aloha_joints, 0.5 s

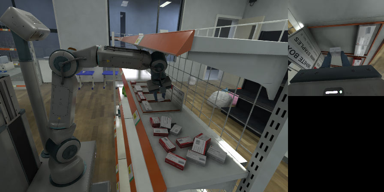R joints -41 6 -47 90 29 74 81, 532 76 1001, 25 39 -89, -97 6 -25, 30. Torso joints 257. Base. Camera 290 -560 1280, 22 90 -38, 98 -21 5
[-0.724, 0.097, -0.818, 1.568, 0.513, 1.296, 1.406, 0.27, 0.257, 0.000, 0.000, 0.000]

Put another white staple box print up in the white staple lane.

[-0.504, 0.223, -0.817, 1.573, 0.901, 1.686, 1.226, 0.18, 0.257, 0.000, 0.000, 0.000]
